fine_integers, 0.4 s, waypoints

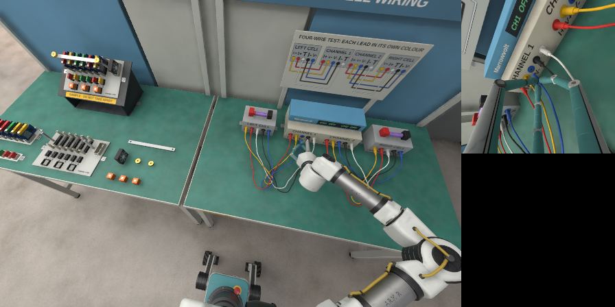R 795 -240 51, 84 0 -54, -54 0 -84, 5, tips 0 -8 199, 8 4 199, -9 5 199. Base. Camera 232 5 889, 47 10 -88, 20 -98 -1
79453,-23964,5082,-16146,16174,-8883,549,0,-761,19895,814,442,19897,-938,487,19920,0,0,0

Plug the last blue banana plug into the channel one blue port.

80381,-24523,4910,-15943,15956,-9105,0,0,-666,19864,462,283,19769,-628,446,19834,0,-4,1
